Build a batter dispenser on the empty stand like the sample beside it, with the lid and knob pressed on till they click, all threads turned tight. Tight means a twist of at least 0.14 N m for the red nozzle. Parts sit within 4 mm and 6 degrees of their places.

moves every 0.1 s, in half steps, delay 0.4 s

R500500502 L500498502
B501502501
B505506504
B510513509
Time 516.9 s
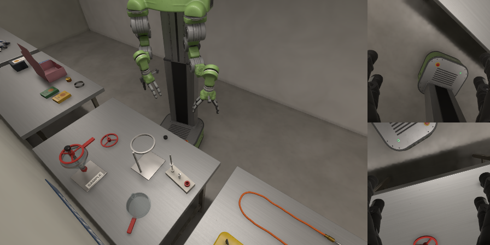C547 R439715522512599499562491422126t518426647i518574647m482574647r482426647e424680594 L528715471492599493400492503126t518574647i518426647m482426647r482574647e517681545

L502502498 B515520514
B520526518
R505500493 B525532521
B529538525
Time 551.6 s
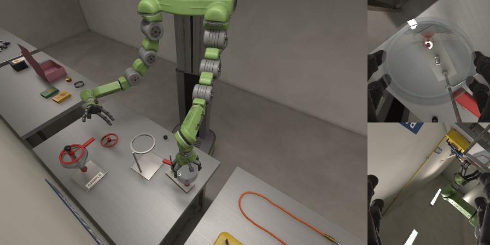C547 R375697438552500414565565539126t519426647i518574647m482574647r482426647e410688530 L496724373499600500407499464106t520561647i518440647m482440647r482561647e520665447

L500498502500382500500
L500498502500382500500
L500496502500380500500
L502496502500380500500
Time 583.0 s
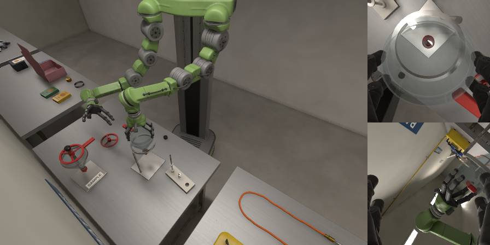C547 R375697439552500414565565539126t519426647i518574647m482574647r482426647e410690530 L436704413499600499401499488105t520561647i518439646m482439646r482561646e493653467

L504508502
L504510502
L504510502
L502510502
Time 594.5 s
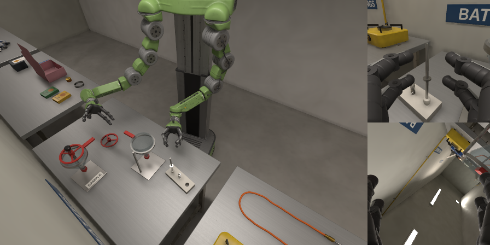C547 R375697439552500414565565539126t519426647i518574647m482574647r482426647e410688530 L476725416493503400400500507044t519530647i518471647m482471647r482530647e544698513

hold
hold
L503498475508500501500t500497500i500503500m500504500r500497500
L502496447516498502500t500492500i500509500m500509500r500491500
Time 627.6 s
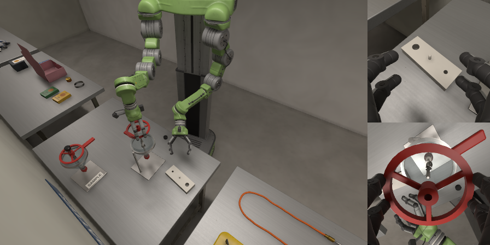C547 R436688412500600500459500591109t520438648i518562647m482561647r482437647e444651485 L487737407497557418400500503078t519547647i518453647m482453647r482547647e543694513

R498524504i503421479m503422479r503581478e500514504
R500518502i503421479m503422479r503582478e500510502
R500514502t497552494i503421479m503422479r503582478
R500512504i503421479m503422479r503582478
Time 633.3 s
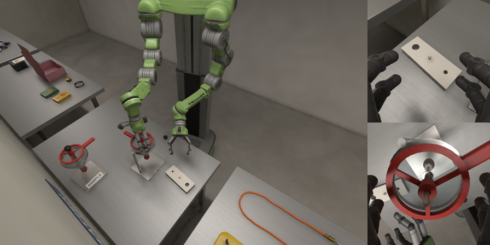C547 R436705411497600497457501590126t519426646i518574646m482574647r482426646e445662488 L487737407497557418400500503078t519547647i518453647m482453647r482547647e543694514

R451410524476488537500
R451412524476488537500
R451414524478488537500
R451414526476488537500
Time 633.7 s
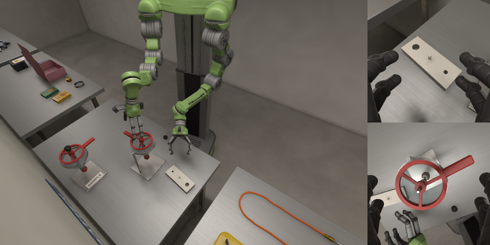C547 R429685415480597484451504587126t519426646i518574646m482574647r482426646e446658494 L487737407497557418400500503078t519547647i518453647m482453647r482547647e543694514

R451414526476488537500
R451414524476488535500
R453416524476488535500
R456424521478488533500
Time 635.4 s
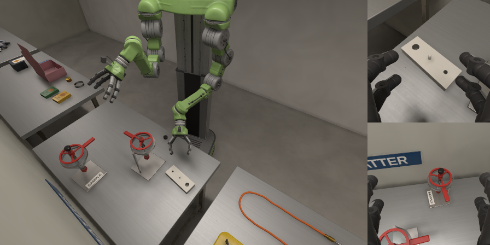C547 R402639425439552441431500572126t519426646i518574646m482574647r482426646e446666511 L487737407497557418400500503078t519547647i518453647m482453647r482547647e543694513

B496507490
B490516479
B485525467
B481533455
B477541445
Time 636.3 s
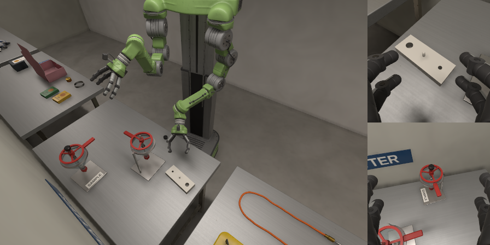C547 R401640436434553447437500578126t519426646i518574646m482574647r482426646e454666517 L484737410490557418401500512078t519547647i518453647m482453647r482547647e550694511

B467561419
B467563417
B468561419
B469558422
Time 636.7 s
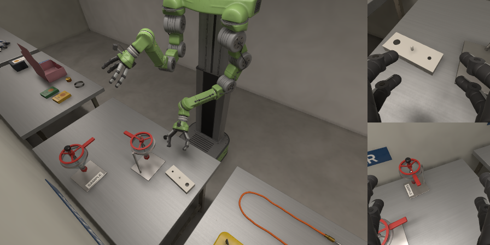C547 R406639460424552461454500589126t519426646i518574646m482574647r482426646e472666529 L482736418474556422405500531078t519547647i518453647m482453647r482547647e566694504

B470554427
B473550433
B476543442
B479536451
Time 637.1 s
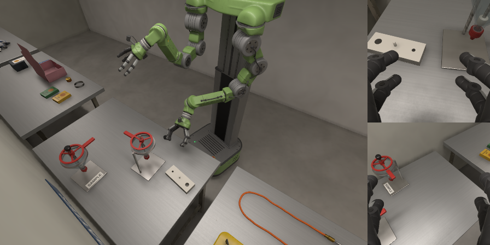C547 R416639486417552479476500597126t519426646i518574646m482574647r482426646e497666538 L481736428456556430415500553078t519547647i518453647m482453647r482547647e582694492

B483529461
B488521472
B493512483
hold
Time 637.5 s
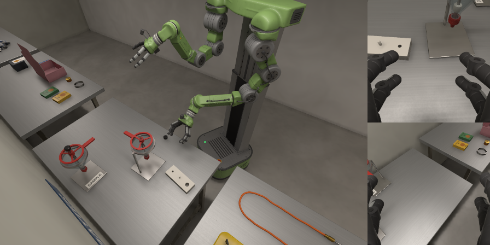C547 R430639505415552496495500600126t519426646i518574646m482574647r482426646e519666540 L481737435443556440427499568078t519547647i518453647m482453647r482547647e593694479

hold
hold
hold
hold
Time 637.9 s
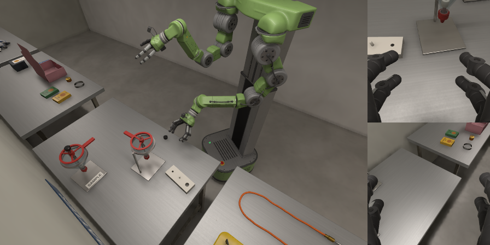C547 R437639512415552504504500600126t519426646i518574646m482574647r482426646e528666540 L482737439438557445433499575078t519547647i518453647m482453647r482547647e597694472

hold
hold
hold
hold
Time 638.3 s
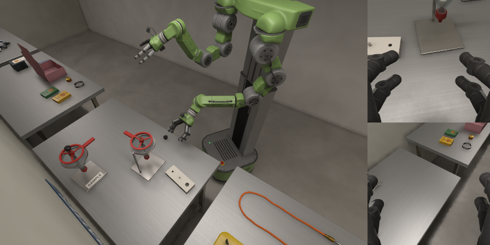C547 R436640514415553504504500600126t519426646i518574646m482574647r482426646e528666540 L481737439438557445434500575078t519547647i518453647m482453647r482547647e597694472

L490510535500512500500
L482520569500526500500
L475530592500534498500
L469536596502536498500
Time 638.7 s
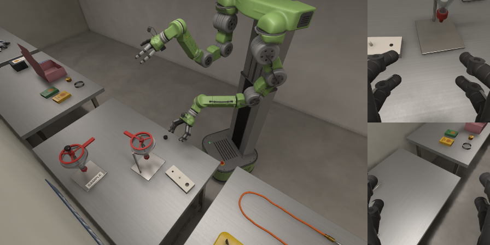C547 R437639513415552504504500600126t519426646i518574646m482574647r482426646e529666540 L482737439438557445433500575078t519547647i518453647m482453647r482547647e597694472

L466538589502534500500
L467540575502530500500
L468540548500522500500
L471534526500514500500
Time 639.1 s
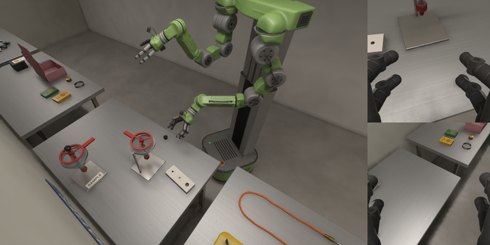C547 R436639513415553504504500600126t519426646i518574646m482574647r482426646e529666540 L478741451432557455445500583078t519547647i518453647m482453647r482547647e597694472

L483520510
L496506502
hold
hold
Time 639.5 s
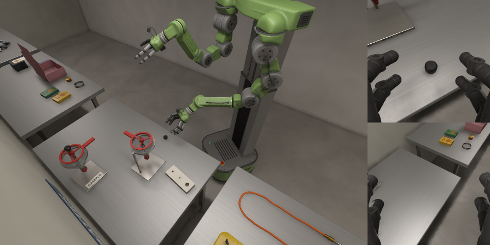C547 R436639513415552504504500600126t519426646i518574646m482574647r482426646e529666540 L471749466424558469463500593078t519547647i518453647m482453647r482547647e593696473

L489516489t500497500i500502500m500502500r500498500
L476536481t500492500i500508500m500508500r500492500
L467544478t500489500i500511500m500512500r500488500
L468542482t500489500i500512500m500512500r500488500
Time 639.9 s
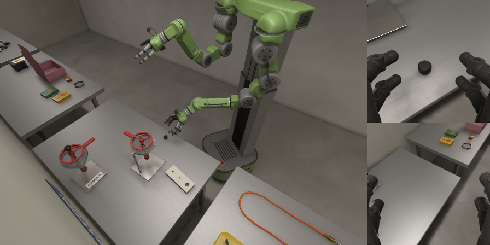C547 R436639513415553504504500600126t519426646i518574646m482574647r482426646e529666540 L468752467423558471465500594078t519547647i518453647m482453647r482547647e590696473

L472536485t500499500i500502500m500502500r500498500
L481530490t500495499i500508499m500508499r500492499
L485522494t500496500i500504500m500504500r500496500
L490516497502500498500t500496499i500505499m500505499r500495499
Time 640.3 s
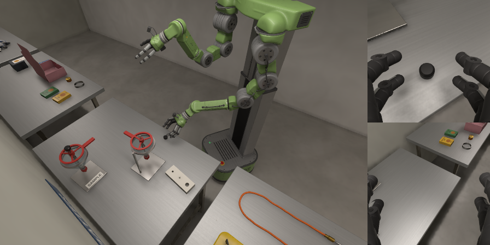C547 R436639513415552504504500600126t519426646i518574646m482574647r482426646e529666540 L464758464423558471465500594065t519540647i518459647m482459647r482541647e585697473

L494508499t500499500i500501500m500501500r500499500
L500504500500500500500t500499500
L502500500
hold
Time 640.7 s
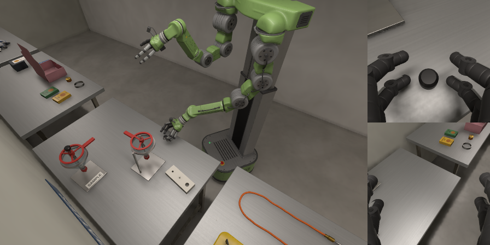C547 R436639513415552504504500600126t519426646i518574646m482574647r482426646e529666540 L459765462423558471465500594050t519533646i518467647m482468646r482532646e578698474

hold
hold
Lt500495500i500505500m500505500r500495500
Lt500489500i500511500m500511500r500489500
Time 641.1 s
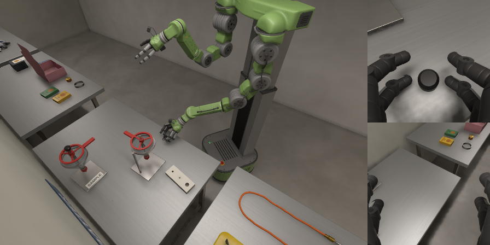C547 R436639513415553504504500600126t519426646i518574646m482574647r482426646e529666540 L458766461424558472465500594047t519531646i518468646m482469646r482531646e576698474

Lt500489500i500512500m500512500r500488500
Lt500499500i500503500m500502500r500498500
Lt500495499i500508498m500508498r500492498
Lt500494498i500509497m500510497r500490497
Lt500493498
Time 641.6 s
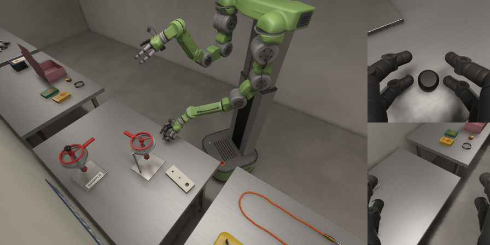C547 R436639513415552504504500600126t519426646i518574646m482574647r482426646e529666540 L458766461424558472465500594037t519526646i518472647m482473646r482527646e576698474

Lt500496499i500505499
Lm500509497r500491497
Li500501500
hold
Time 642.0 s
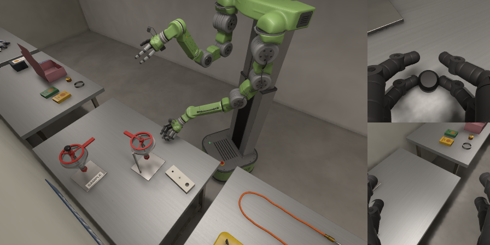C547 R436639513415552504504500600126t519426646i518574646m482574647r482426646e529666540 L458766461424558472465500594019t519518645i518483645m482479646r482521646e576698474

hold
L502480498
L499448494498496500500
L496420482496492500500
L492406469494486503500
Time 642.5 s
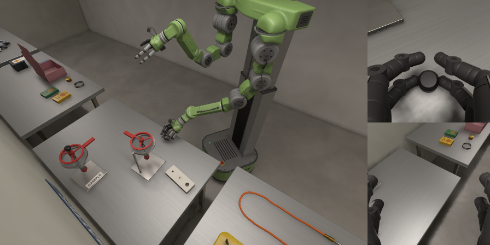C547 R436639513415552504504500600126t519426646i518574646m482574647r482426646e529666540 L458766461424558472465500594011t519514644i518487644m482479646r482521646e576698474

L491402457494482503500
L488400451494480503500
L488400449494480501500
L488400449496482500500
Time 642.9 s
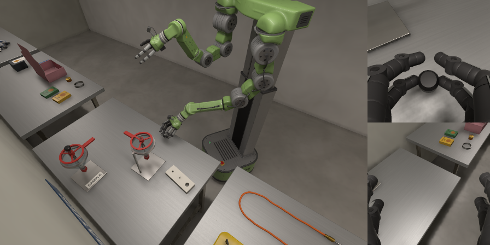C547 R436639513415552504504500600126t519426646i518574646m482574647r482426646e529666540 L457754459425557468462501592011t519514644i518487644m482479646r482521646e578696474

L486400447498482500500
L488402447500484500500
L488402449502486500500
L488402447502486500500
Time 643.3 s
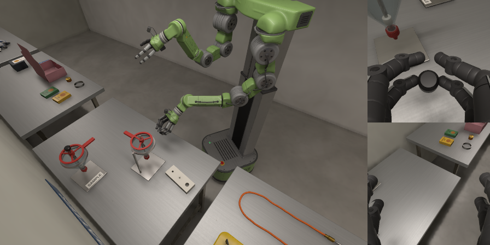C547 R436639513415553504504500600126t519426646i518574646m482574647r482426646e529666540 L455734448429555456450504586011t519514644i518487644m482479646r482521646e577693473

L485402445504488500500
L483404446504490500500
L481412446504492500500
L482424448504494500500
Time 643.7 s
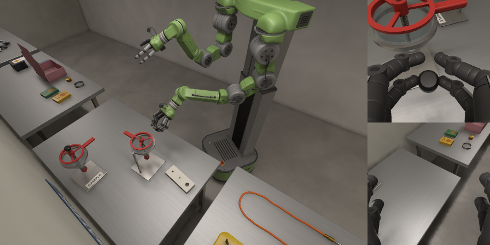C547 R436639513415552504504500600126t519426646i518574646m482574647r482426646e529666540 L452714437434556449441503580011t519514644i518487644m482479646r482521646e571687472

L478444452504498500500
L477468460
L481486474502500500500
L493494489
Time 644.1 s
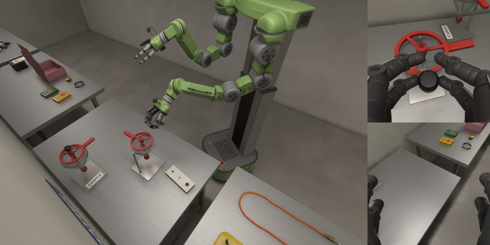C547 R436639513415552504504500600126t519426646i518574646m482574647r482426646e529666540 L448695426438557447436501576011t519514644i518487644m482479646r482521646e562680469

hold
hold
hold
hold
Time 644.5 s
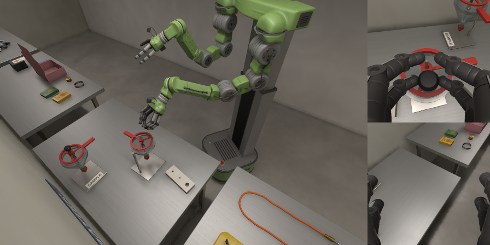C547 R436639513415552504504500600126t519426646i518574646m482574647r482426646e529666540 L443689418438559448435500576011t519514644i518487644m482479646r482521646e555675465

hold
L500498502
hold
hold
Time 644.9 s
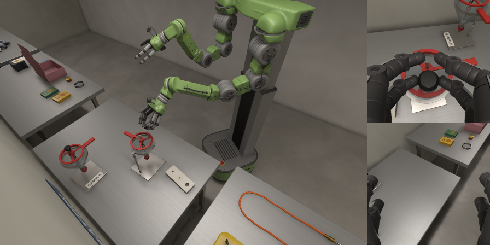C547 R436639513415552504504500600126t519426646i518574646m482574647r482426646e529666540 L444689418438559448435500576011t519514644i518487644m482479646r482521646e555675465

hold
L491500491
L479504478500498500500
L472504471
L473506473
L477504475502500500500
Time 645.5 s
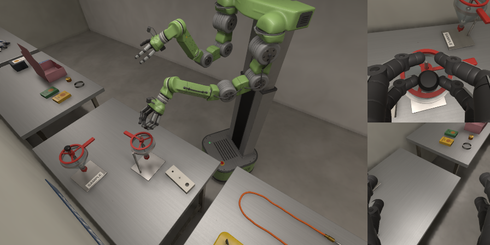C547 R436639513415552504504500600126t519426646i518574646m482574647r482426646e529666540 L443689418438559448435500576011t519514644i518487644m482479646r482521646e555675465

L481506478
L488508487
L497514494
L502514500
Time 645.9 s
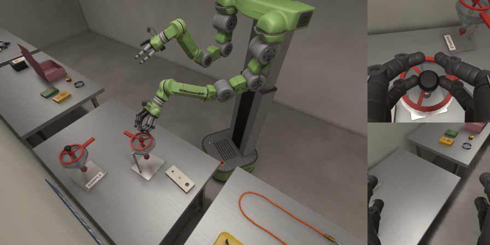C547 R436639513415553504504500600126t519426646i518574646m482574647r482426646e529666540 L438690413439559447434500576011t519514644i518487644m482479646r482521646e549673462

L502512500
L502510502
L502508502
L502508502
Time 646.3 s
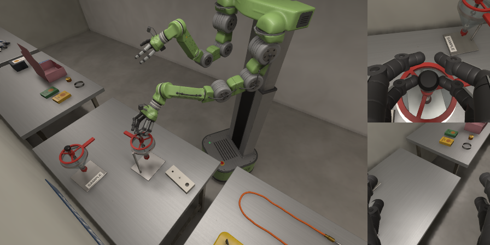C547 R436639513415552504504500600126t519426646i518574646m482574647r482426646e529666540 L435693410439560448434499575011t519514644i518487644m482479646r482521646e546672461

L502506502
L502504502
hold
hold
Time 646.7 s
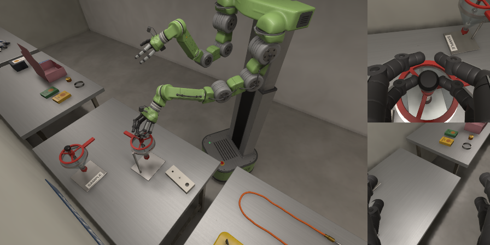C547 R436639513415552504504500600126t519426646i518574646m482574647r482426646e529666540 L435695410439560448434499575011t519514644i518487644m482479646r482521646e547673461

hold
Lt500501500i500499500m500508498r500492498
Lt500505501i500495501m500503499r500497499
Lt500509502i500490502m500498500r500502500
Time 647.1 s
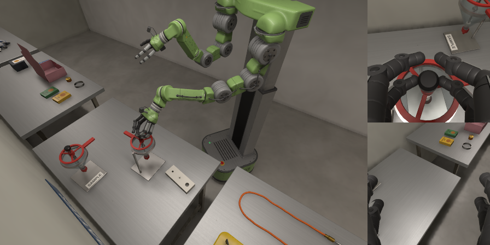C547 R436639513415552504504500600126t519426646i518574646m482574647r482426646e529666540 L435697410439559448434499576011t519514644i518487644m482479646r482521646e547673461

Lt500509502i500489503m500496501r500504501
Li500492502r500504501
Lm500497500
L502490502m500499500
L502478502
L502470502
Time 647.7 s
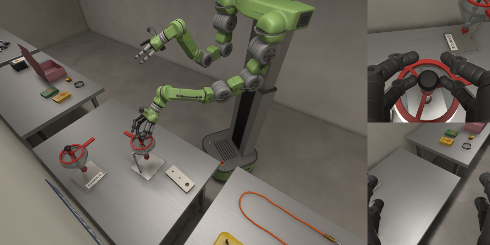C547 R436639513415552504504500600126t519426646i518574646m482574647r482426646e529666540 L435697410439559448434499576030t519523646i518478646m482476647r482523646e547673461

L502472502
L504482502
hold
L502496500
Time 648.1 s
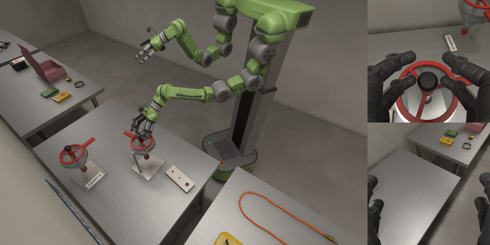C547 R436639513415552504504500600126t519426646i518574646m482574647r482426646e529666540 L435694410439559448435499576033t519525647i518475647m482475647r482525647e547673461

Lt500497500i500503500m500503500r500497500
Lt500495500i500505500m500505500r500494500
Lt500495500i500505500m500505500
Lt500495500i500506500m500505500r500494500
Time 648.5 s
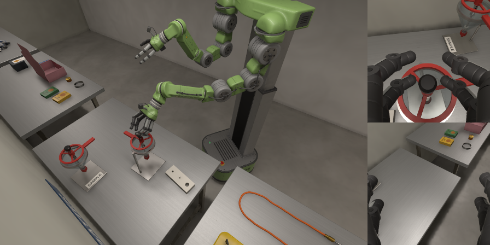C547 R436639513415552504504500600126t519426646i518574646m482574647r482426646e529666540 L435691410439559448435499576033t519525647i518475647m482475647r482525647e546671461

Lt500495500i500505500m500505500r500494500
Lt500495500i500506500m500505500r500494500
Lt500495500i500506500m500505500r500494500
Lt500495500i500506500m500505500r500494500
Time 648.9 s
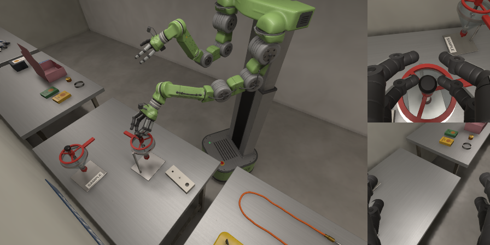C547 R436639513415552504504500600126t519426646i518574646m482574647r482426646e529666540 L435691410439560448434499576024t519520647i518480647m482479647r482520647e546671461

Lt500495500i500506500m500506500r500494500
Lt500495500i500506500m500506500r500494500
Lt500495500i500506500m500506500r500494500
Lt500495500i500505500m500506500
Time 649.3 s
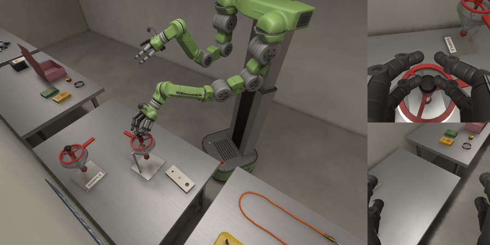C547 R436639513415552504504500600126t519426646i518574646m482574647r482426646e529666540 L435691410439560448434499576010t519513647i518487647m482485647r482513647e546671461

L502500502t500498500i500503499m500503499r500497499
L502504502t500494497i500509496m500508496r500491496
L502508502t500495498i500508497m500507497r500492497
L502510502
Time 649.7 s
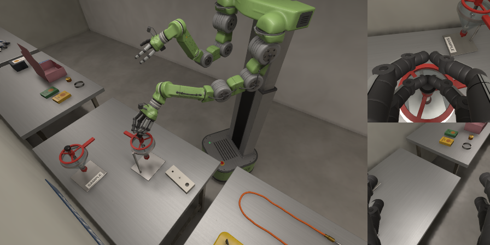C547 R436639513415552504504500600126t519426646i518574646m482574647r482426646e529666540 L435691410439560448434499576000t519507647i518493647m482492647r482507647e546671461

L502514502i500507497
L502520502
L504526500t500496498m500506498r500494497
L504534500r500495497
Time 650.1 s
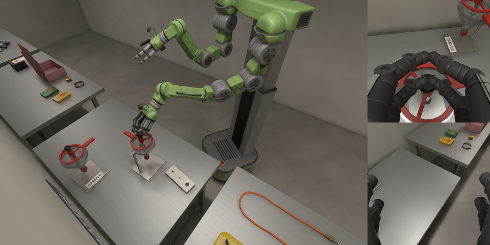C547 R436639513415552504504500600126t519426646i518574646m482574647r482426646e529666540 L435692410439559448434499576000t519506647i518494647m482493647r482505647e546672461

L502540500i500506497m500505498
L502546500
L504548500t500497498
L504550502r500495498
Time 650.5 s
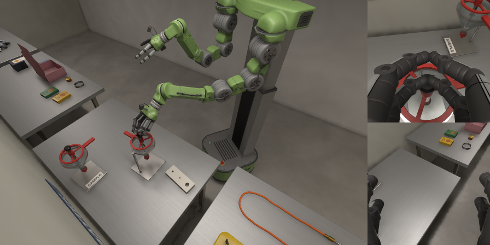C547 R437639514415552504504500600126t519426646i518574646m482574647r482426646e529666540 L435692410438558447435499576000t519506647i518494647m482493647r482505647e546672461

hold
Li500505498
Lm500504499
L504544500
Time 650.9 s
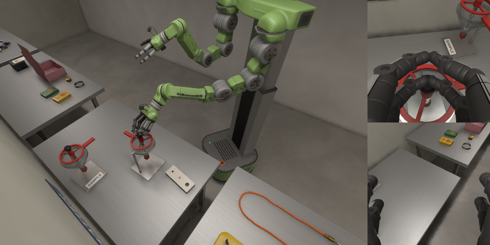C547 R437639514415552504504500600126t519426646i518574646m482574647r482426646e529666540 L434692410437557447435499576000t519507647i518494647m482493646r482505646e546673461

L504522500
L506494501
L513460508
L525428521t500498499i500504498m500503499r500496499
L543414537t500508500i500494500m500494500r500506500
L556422548t500525502i500475502m500475502r500525502
